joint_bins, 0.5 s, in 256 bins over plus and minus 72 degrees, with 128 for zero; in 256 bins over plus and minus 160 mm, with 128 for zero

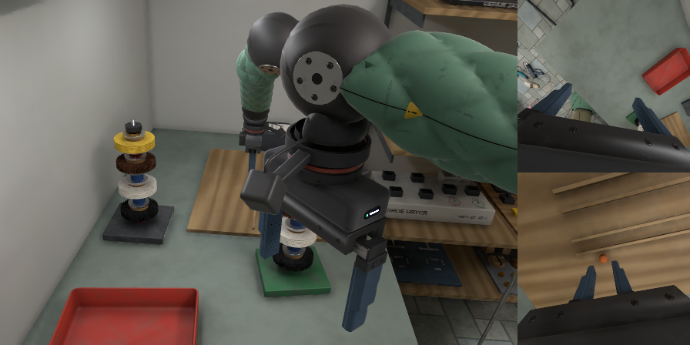R joints 106 35 115 99 -99 -55 -90, 264 -932 75, 0 0 -100, 63 78 0, 30. L joints 106 12 -89 78 104 -97 67, 825 -124 475, 0 0 -100, 0 -100 0, 110. Torso joints 720. Base. Camera 1091 112 777, -56 -68 -48, -79 61 6

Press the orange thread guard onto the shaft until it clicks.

124 131 134 125 130 132 128 69 128 128 128 128 128 128 128 255 127 128 128 128
